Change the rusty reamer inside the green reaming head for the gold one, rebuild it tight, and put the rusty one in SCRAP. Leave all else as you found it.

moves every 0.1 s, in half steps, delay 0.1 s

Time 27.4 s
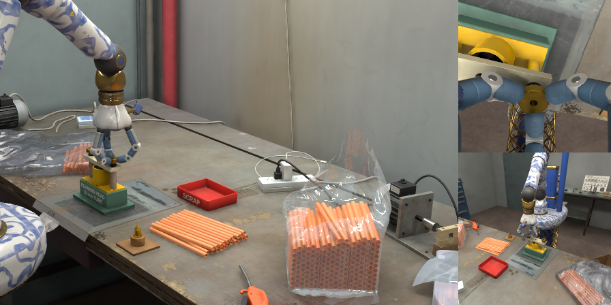C519 R436648672500600500552500415020t500482631i515510631m484509632e396539619

R499498502499378502500
R500498500501378503500
R498498499502378501500
R498498499502378501500
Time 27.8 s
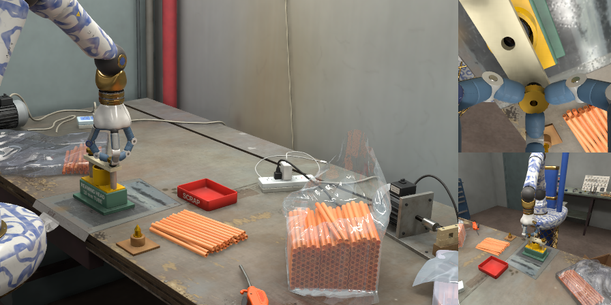C519 R436648672500600500599500487019t500482632i515510631m485509632e401539616

R498498499500378500500
R500498500500378500500
R500498500499378502500
R500498500499378502500
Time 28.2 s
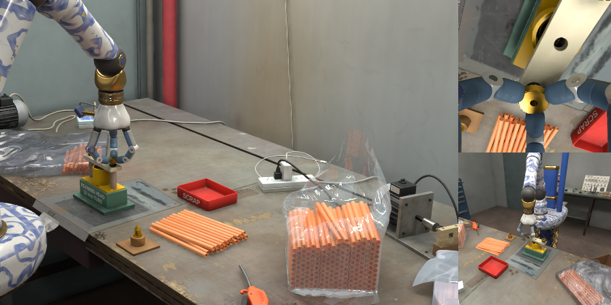C519 R436648672500600500573500568019t500482632i515510632m485509632e406539613

R498498499500378500500
R498498499502378501500
R500498500502378501500
R500498500500378500500
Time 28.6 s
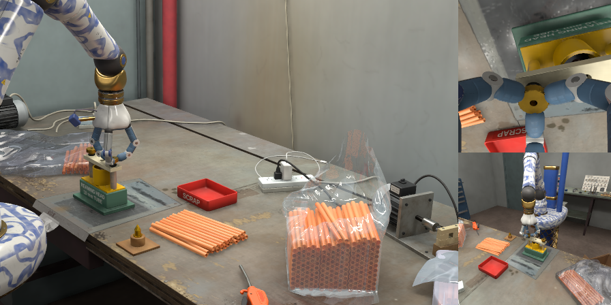C519 R436648672500600500493500600019t500482632i515510632m485509632e411540610

R500498500500378500500
R500498500500378500500e534510482
R500498500502378501500
R500498500502378501500
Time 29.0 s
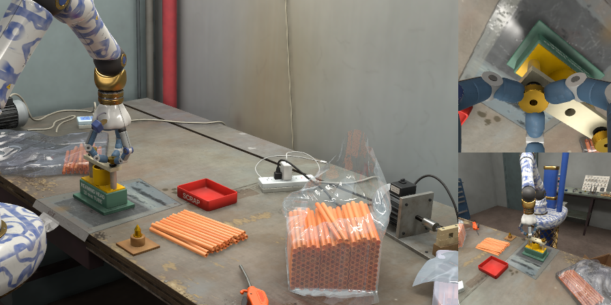C519 R436648672500600500418500558019t500482632i515509632m485509632e417541607

R500498500500378500500
R499498502500378500500
R499498502502378501500
R499498502502382501500
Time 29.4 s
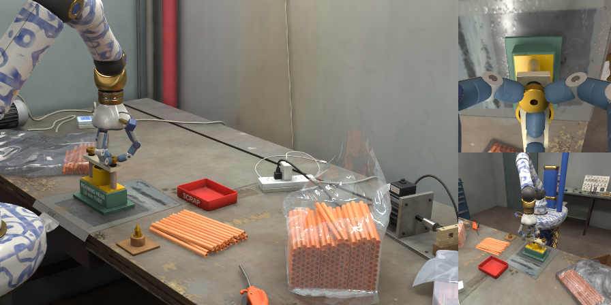C519 R436648672500600500404500473019t500482632i515509632m486509632e423544604

R499498502500404500500
R499498502500430500500
R499498502500462500500
hold
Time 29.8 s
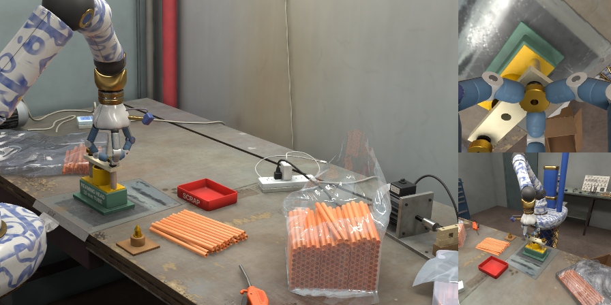C519 R436648672500600500438500421019t500482632i515510632m486510632e429547601

hold
R500500500500500500500
hold
hold
